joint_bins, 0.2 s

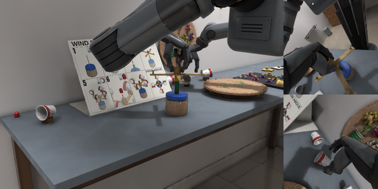R joints 45 62 -57 94 65 -43 12, 650 -237 88, 0 -1 -100, 86 51 -1, 64, tips 16 6 123, 27 87 125, 6 87 124, -13 40 66. L joints 32 48 -32 126 100 -95 -60, 377 79 172, -2 -2 -100, 65 76 -3, 18, tips 16 -30 123, 25 -65 125, 6 -63 124, -13 -42 57. Torso joints 669. Base. Camera -357 727 360, 80 -54 -28, -56 -83 -1

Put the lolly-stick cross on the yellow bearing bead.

128 128 128 128 128 128 128 169 128 128 128 128 128 128 128 128 128 128 128 128 127 128 126 127 126 129 126 11 127 133 129 128 124 129 128 126 129 128 127 128 128 128 128 128
